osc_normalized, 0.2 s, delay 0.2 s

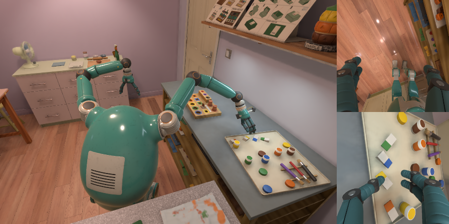R 322 -711 72, -35 -48 -81, -82 -26 51, 33, tips 0 -26 145, 12 25 147, -12 24 146. L 494 164 149, 0 0 -100, 0 -100 0, 126, tips 0 75 145, 12 -74 147, -12 -74 147. Base. Camera -624 -379 796, 81 17 -56, 21 -98 1

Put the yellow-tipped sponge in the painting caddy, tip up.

[-0.004, 0.002, -0.020, 0.208, -0.030, 0.083, 0.47, 0.000, 0.000, 0.000, 0.000, 0.000, 0.000, 0.000, 0.000, 0.000, 0.000, 0.000, 0.000, 0.000, 0.000, 0.000, -1.00, 0.000, 0.000, 0.000, 0.000, 0.000, 0.000, 0.000, 0.000, 0.000, 0.000, 0.000, 0.000]
